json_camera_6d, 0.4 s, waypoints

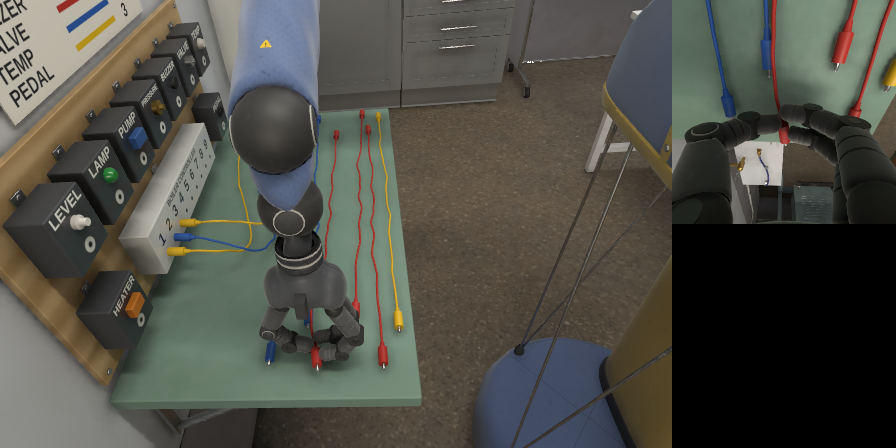R -29 190 663, 9 80 59, 99 -4 -10, 2, tips 0 -15 158, 15 4 159, -15 16 161. Base. Camera 1410, -9 -73 -67
{"arm": {"position": [-0.029, 0.190, 0.663], "rotation": [0.057, -0.594, 0.803, 0.994, -0.039, -0.099], "gripper": 0.002, "thumb": [0.000, -0.015, 0.158], "index": [0.015, 0.004, 0.159], "middle": [-0.015, 0.016, 0.161]}, "base": [0.000, 0.000, 0.000]}

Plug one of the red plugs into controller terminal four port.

{"arm": {"position": [-0.040, 0.155, 0.653], "rotation": [0.151, -0.591, 0.792, 0.985, 0.019, -0.174], "gripper": 0.000, "thumb": [0.000, -0.003, 0.151], "index": [0.015, -0.005, 0.154], "middle": [-0.015, 0.003, 0.155]}, "base": [0.000, 0.000, 0.000]}
